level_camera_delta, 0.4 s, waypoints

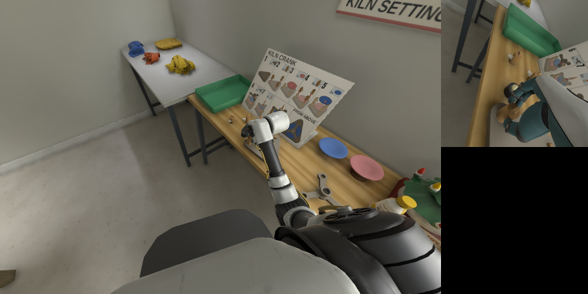R 151 552 482, -1 100 1, -25 -2 97, 27, tips 15 27 124, 24 70 126, 6 70 125, -10 43 56, -22 42 51. Base. Camera 615, 0 79 61, 100 0 0

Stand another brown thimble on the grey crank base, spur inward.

R500500500500500500509t500494500i499503500m500502500r500498506l501497507 B500500500
